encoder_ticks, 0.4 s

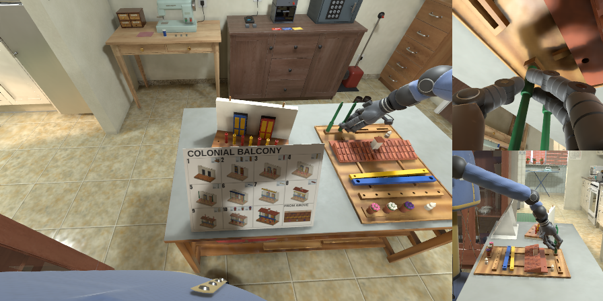R joints 97 38 -117 77 -39 17 -30, 998 -228 849, 27 41 -87, -95 27 -17, 5, tips 0 -16 176, 15 7 176, -15 16 179. Torso joints 670. Base. Camera 130 23 1482, 60 25 -76, 38 -93 -1
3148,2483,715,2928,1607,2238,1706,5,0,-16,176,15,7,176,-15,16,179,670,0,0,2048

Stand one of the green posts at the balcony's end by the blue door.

3161,2488,720,2935,1594,2241,1709,0,0,-8,172,15,4,175,-15,7,175,670,0,0,2048
